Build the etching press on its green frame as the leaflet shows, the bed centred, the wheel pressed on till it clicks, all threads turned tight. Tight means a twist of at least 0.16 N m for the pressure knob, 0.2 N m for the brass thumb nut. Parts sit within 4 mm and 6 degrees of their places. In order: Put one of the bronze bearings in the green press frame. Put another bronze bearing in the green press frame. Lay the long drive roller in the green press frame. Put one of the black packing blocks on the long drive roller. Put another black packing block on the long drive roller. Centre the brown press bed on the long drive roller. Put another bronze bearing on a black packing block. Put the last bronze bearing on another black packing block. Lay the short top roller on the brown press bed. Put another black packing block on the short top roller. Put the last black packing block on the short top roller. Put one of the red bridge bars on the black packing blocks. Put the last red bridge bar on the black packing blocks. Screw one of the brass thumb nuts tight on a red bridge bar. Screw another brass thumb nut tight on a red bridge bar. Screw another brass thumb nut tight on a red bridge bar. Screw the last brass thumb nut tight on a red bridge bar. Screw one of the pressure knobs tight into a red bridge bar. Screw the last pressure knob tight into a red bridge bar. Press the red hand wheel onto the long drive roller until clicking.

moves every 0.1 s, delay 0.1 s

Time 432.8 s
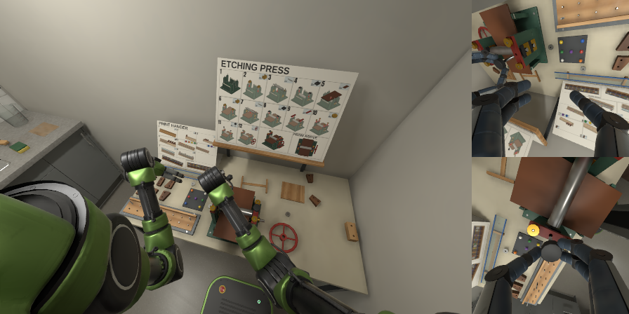C550 R477682344500600500526500403024t500479645i512519646m488521646e532650260 L432667357547586520418533547060t500539645i512462646m488463646e446660269

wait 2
R501506499498500500500
R501512500497500500500
R502515500
R501513500
R501508499
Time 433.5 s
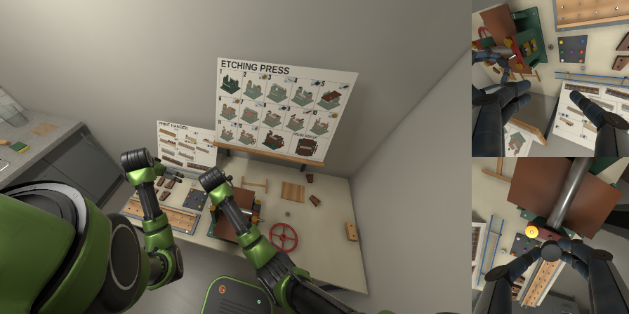C550 R477685344500600498526498403024t500479645i512519646m488521646e532650261 L432667357547586520418533547060t500539645i512462646m488463646e446660269

hold
hold
hold
R501503498
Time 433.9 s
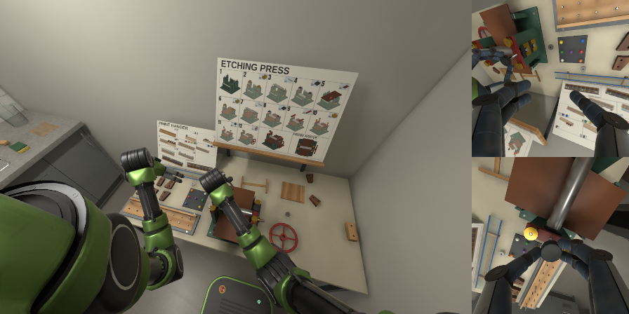C550 R477687344500600498526498403024t500479645i512519646m488521646e532650261 L432667357547586520418533547060t500539645i512462646m488463646e446660269

R501506498500501500500
R501506499500506500500
R501503499500514500500
R501501498500523500500
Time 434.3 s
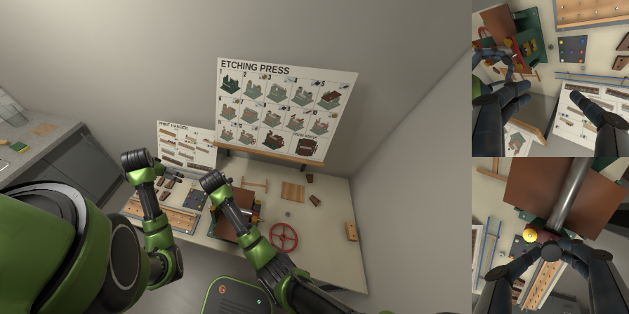C550 R477688344500600497522498403024t500479645i512519646m488521646e532651260 L432667357547586520418533547060t500539645i512462646m488463646e446660269

R501501498500531500500
R501501499500534500500
R501501499500533500500
R501501499500524500500
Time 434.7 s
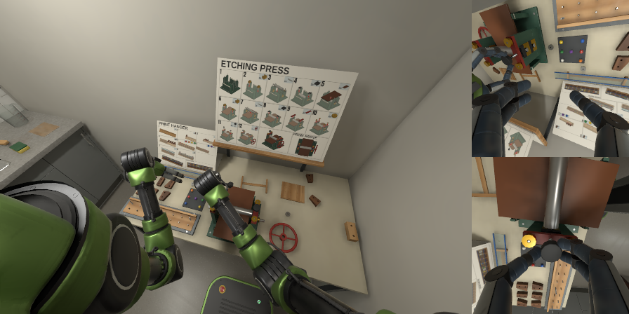C550 R477688344499600497490497401024t500479645i512519646m488521646e529649261 L432667357547586520418533547060t500539645i512462646m488463646e446660269

hold
R501501499
hold
hold
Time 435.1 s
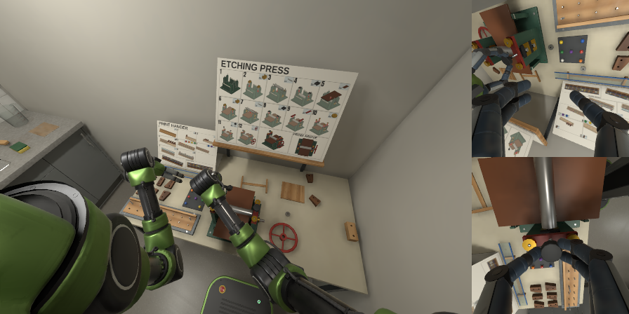C550 R477688344499600498475497403024t500479645i512519646m488521646e528648263 L432667357547586520418533547060t500539645i512462646m488463646e446660270

R501501499500501500500t500511497i500491497m500490497
R501501498t500504499i500497499m500496499
R499500493501501499500t500499500i500501500m500501500
R500498487502500499500t500498500i500502500m500502500
R510498478t500497500i500503500m500503500
R523499475502499499500t500498499i500505500m500505500
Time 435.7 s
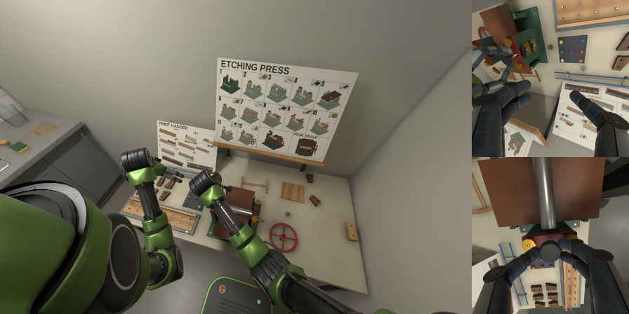C550 R477688343499600499474498404029t500475645i512520646m488522646e528649261 L432667357547586520418533547060t500539645i512462646m488463646e446660269

R533500495t500499499i500507500m500505500
R531499520
R505498528
R474499521t500500501m500501501
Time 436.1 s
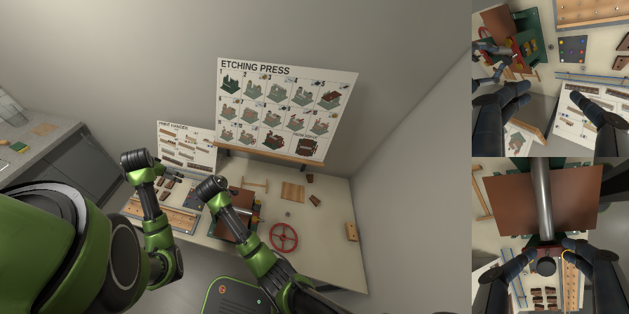C550 R485688341500600501475500403039t500471645i512527646m488527646e533652258 L432667357547586520418533547060t500539645i512462646m488463646e446660270

R450500518
R444499518
R458499496m500493499
R478499471
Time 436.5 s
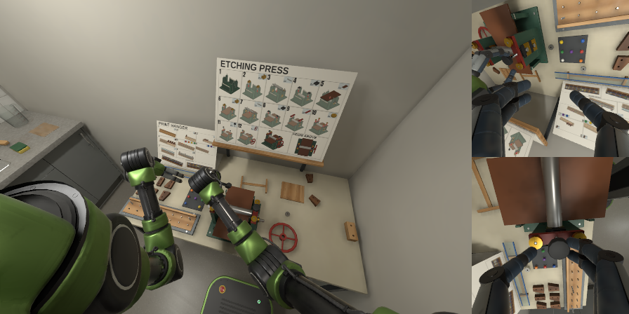C550 R474688348501600499475499403046t500471646i512536647m488531647e524645266 L432667357547586520418533547060t500539645i512462646m488463646e445660270

R508500465i500495500m500499500
R531499477i500499500
R543499483
R544500483
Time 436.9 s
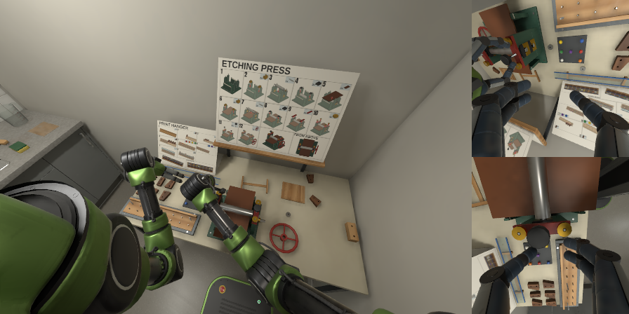C551 R473688341500600501475501403041t500470646i512528646m488528647e526648260 L433667357547586520418534547060t500539645i512462646m488463646e447660269

R542501500t500506499
R533500523t500507498
R503499529t500502499
R472499520
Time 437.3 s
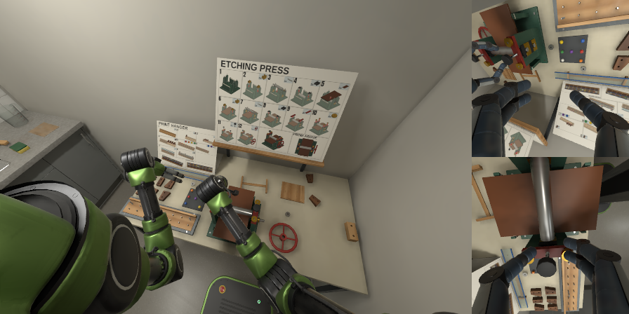C550 R485688341500600501475500403041t500471646i512529646m488528647e532652258 L432667357547586520418533547060t500539645i512462646m488463646e445660269

R450500517
R445499517t500499500
R459499497m500493499
R479499472i500492499m500497499
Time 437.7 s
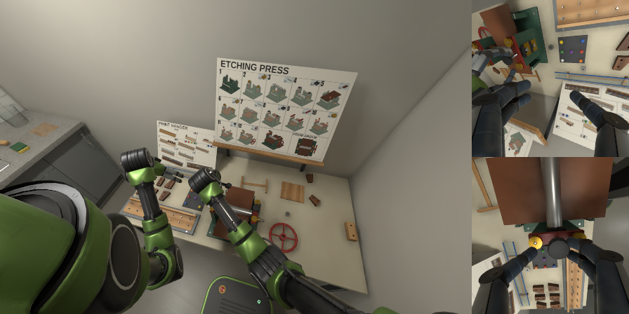C550 R474688348501600499475500403045t500471645i512536647m488531647e524646266 L432667357547586520418533547060t500539645i512462646m488463646e445660270

R508500466i500495500m500499500
R531499477i500498500
R542498482m500501500
R544499483
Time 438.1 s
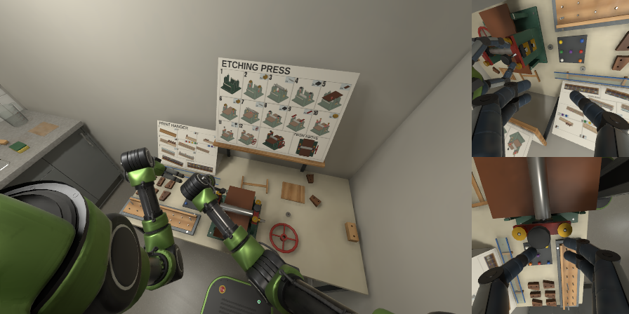C551 R473688341500600501475501403041t500470645i512528646m488528647e526648260 L433667357547586520418534547060t500539645i512462646m488463646e447660269

R541500500t500506500i500501500
R533500523t500507500
R503499529t500502500
R472500520
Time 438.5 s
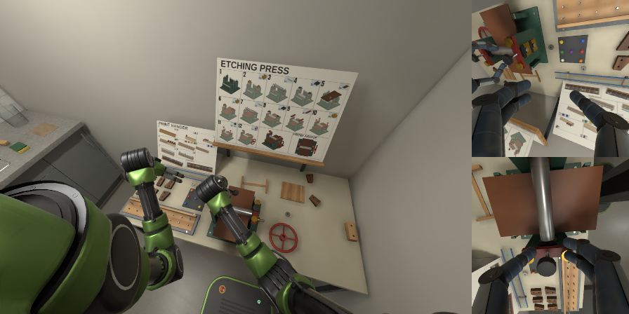C550 R485688341500600501475500403041t500470646i512529646m488529647e532652258 L432667357547586520418533547060t500539645i512462646m488463646e445660270

R450500517
R445499517
R459499497m500493499
R479499471i500492499m500497500
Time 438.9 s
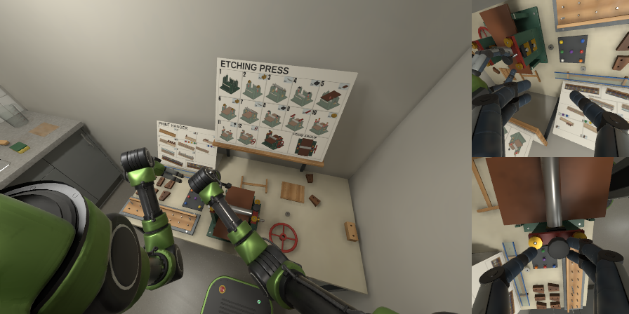C550 R474689348501600499475500403045t500471645i512536647m488531647e524646266 L432667357547586520418533547060t500539645i512462646m488463646e445660270

R508500465m500499500
R531499477i500498500
R542498483
R544500483
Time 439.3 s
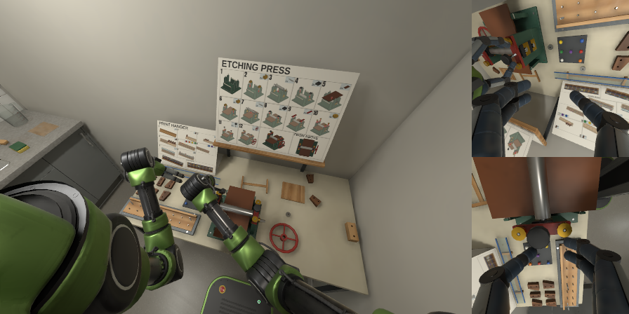C551 R473688341500600501475501403041t500470646i512528646m488528647e526648260 L433667357547586520418534547060t500539645i512462646m488463646e447660269

R542501500
R533500522t500507499
R504499529t500502500
R472499521
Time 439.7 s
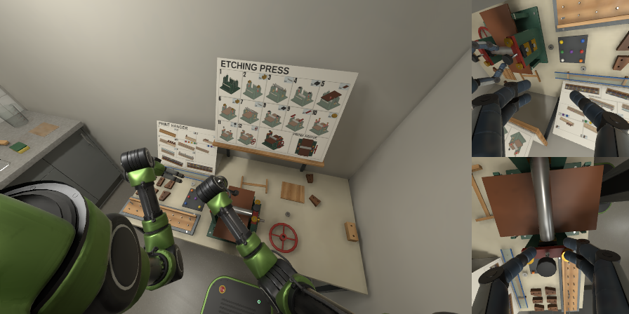C550 R485688341500600500475500403041t500470645i512528647m488528647e533652257 L432667357547586520418533547060t500539645i512462646m488463646e445660269

R450500518
R445499517
R459499496m500493499
R479499471i500492499
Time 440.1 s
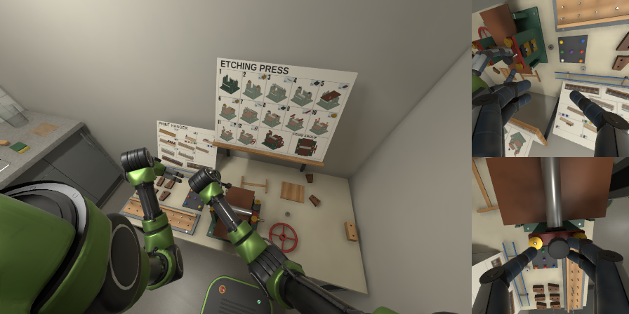C550 R474689348501600499475500403045t500471646i512536647m488531647e524645266 L432667357547586520418533547060t500539645i512462646m488463646e445660270

R508500466m500499500
R531499477i500499500
R542498483
R544499483
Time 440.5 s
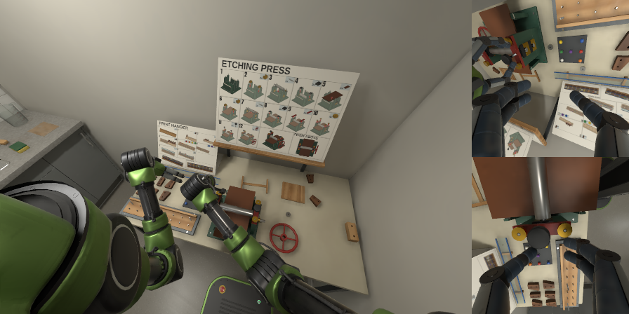C551 R473688341500600501475501403041t500470646i512528647m488528646e526648260 L433667357547586520418534547060t500539645i512462646m488463646e447660269

R541501500t500506499
R533500522t500507499
R503499529t500502499
R472499521
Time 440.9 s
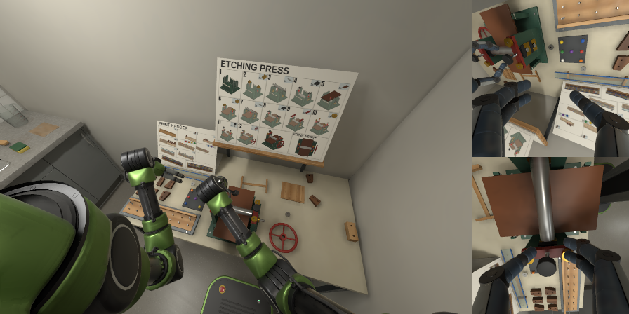C550 R485689341500600500475500403041t500471646i512529647m488528647e533652257 L432667357547586520418533547060t500539645i512462646m488463646e445660269

R450500518t500499500
R445499517
R459499496m500493499
R479499471i500492499
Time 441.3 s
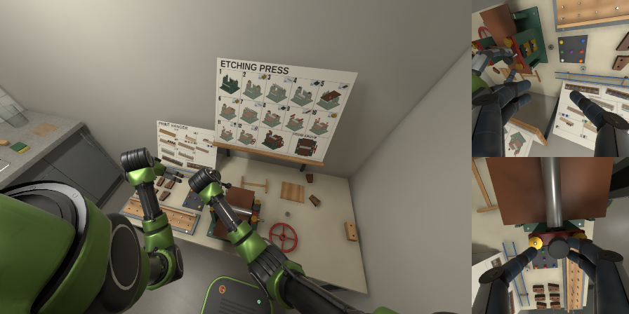C550 R474689348501600499475500403045t500471645i512536647m488531647e524645266 L432667357547586520418533547060t500539645i512462646m488463646e445660270

R508500466m500499500
R531499477
R542499483
R544500483
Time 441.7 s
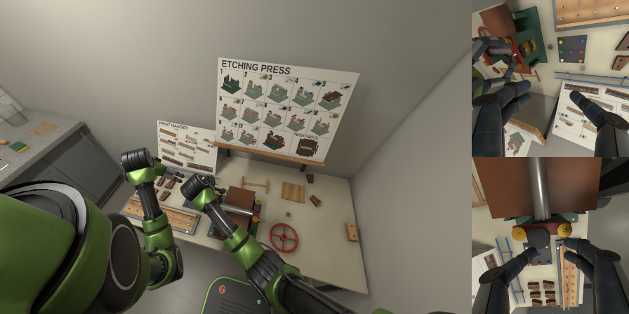C551 R473689341500600501475501403041t500470645i512528647m488528647e526648260 L433667357547586520418534547060t500539645i512462646m488463646e447660269

R541501500t500506499
R533500523t500507499
R503499529t500502500
R472499520
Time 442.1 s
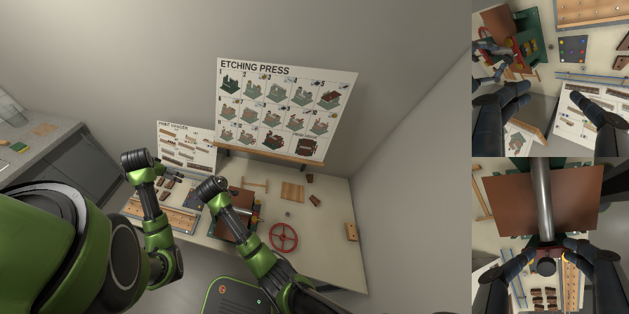C550 R485689341500600500475500403041t500470645i512528647m488528647e533652257 L432667357547586520418533547060t500539645i512462646m488463646e445660270

R450500517
R445498517m500498500
R459499497m500493499
R479499472m500497499
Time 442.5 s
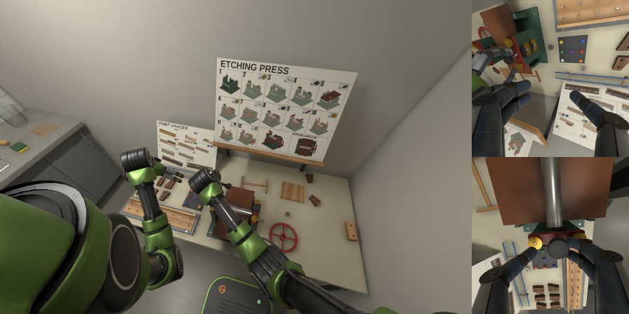C550 R474689348501600499475500403045t500471646i512535647m488531647e524646266 L432667357547586520418533547060t500539645i512462646m488463646e445660270

R508500466m500499500
R531499477i500499500
R542498482
R544500483
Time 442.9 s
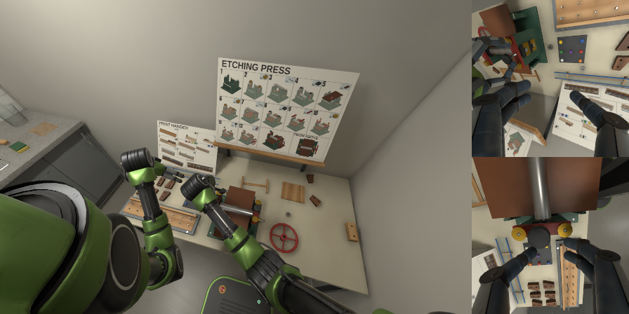C551 R473689341500600501475501403041t500470646i512528647m488528647e526648260 L433667357547586520418534547060t500539645i512462646m488463646e447660269

R541501500
R536500523t500507499
R525499530t500502500
R514499522
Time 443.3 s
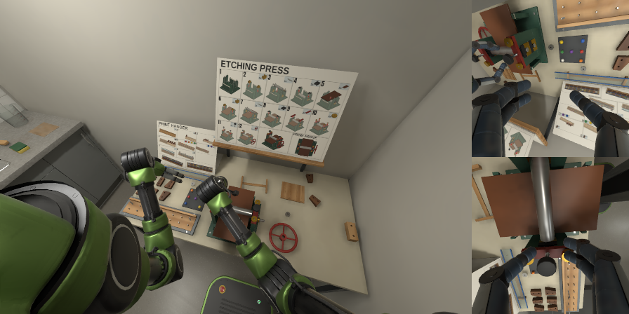C550 R485689341500600500475500403041t500470646i512528647m488528647e533652257 L432667357547586520418533547060t500539645i512462646m488463646e445660270

R505500508t500499500
hold
hold
hold
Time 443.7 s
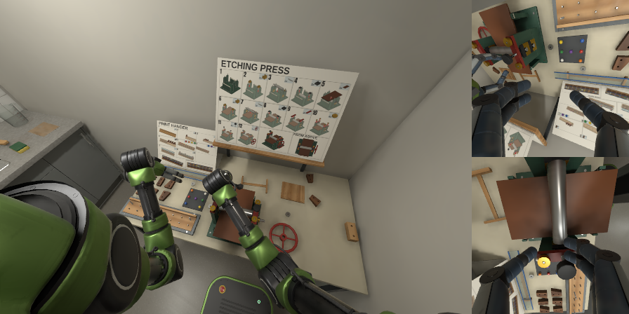C551 R489689346500600500475500403041t500470646i512528647m488528647e533651260 L432667357547586520418534547060t500539645i512462646m488463646e446660269

hold
R480499497
R459500498
R444499508
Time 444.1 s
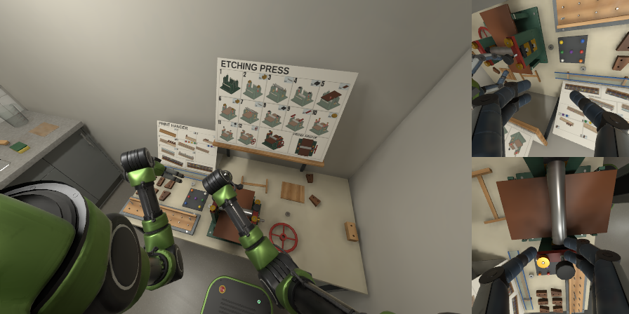C550 R488689347500600500474500403041t500470646i512528647m488528647e533651261 L432667357547586520418533547060t500539645i512462646m488463646e446660269

R442499515
R457499497500501500500m500493499
R477499473i500493499
R507500467i500495499m500499500
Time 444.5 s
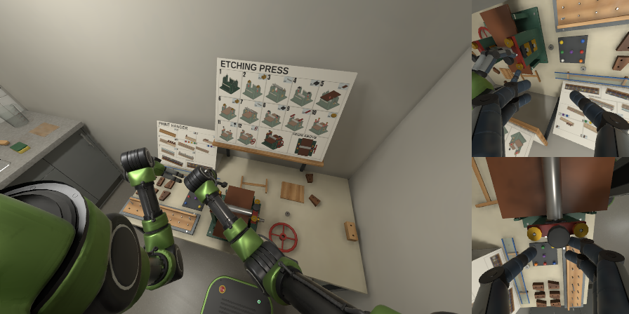C550 R471689349500600500475500403043t500470646i512532647m488529647e522644267 L432667357547586520418533547060t500539645i512462646m488463646e446660270

R531499477i500498500
R543498482
R544499483i500501500
R543502500t500506499
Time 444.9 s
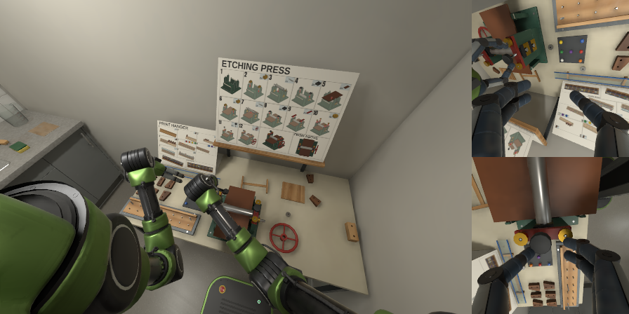C550 R476688341500600501474501403046t500465646i512528647m488528647e528649259 L433667357547586520418533547060t500539645i512462646m488463646e446660269

R533500523t500507499
R504499529t500502500
R472499520
R450500517
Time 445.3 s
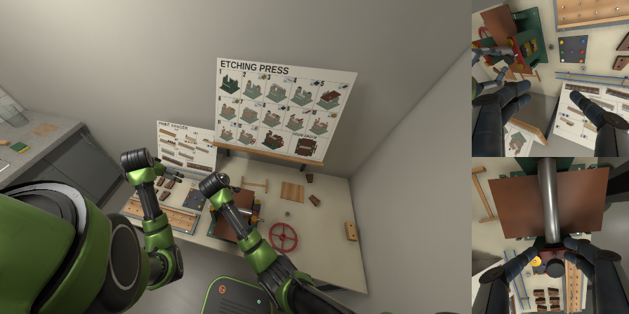C550 R486689345500600500474500403041t500471645i512529646m488528647e532651260 L432667357547586520418533547060t500539645i512462646m488463646e445660270

R444499517
R458498497m500493499
R478498472i500492499m500497499
R508500466
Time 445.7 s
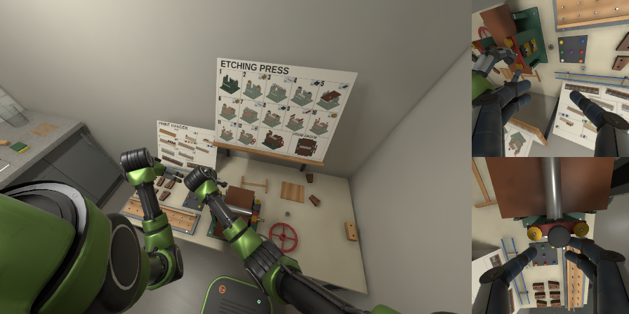C550 R471689349501600499474500403043t500471646i512533647m488529647e522644267 L432667357547586520418533547060t500539645i512462646m488463646e446660270

R531499477i500498500
R543498482m500501500
R544499483
R543502499
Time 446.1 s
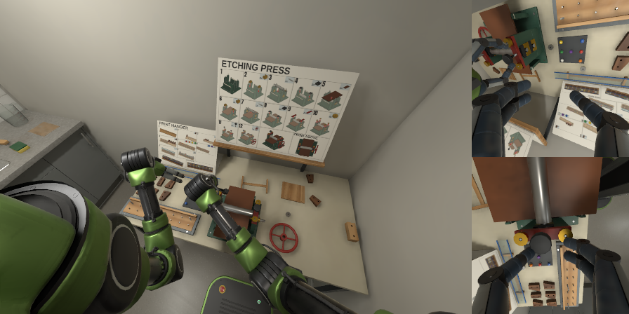C550 R476688341500600501475501403046t500465646i512528646m488528646e528649260 L433667357547586520418533547060t500539645i512462646m488463646e446660269

R533500523t500507498
R503499529t500502499
R472499521
R450500517
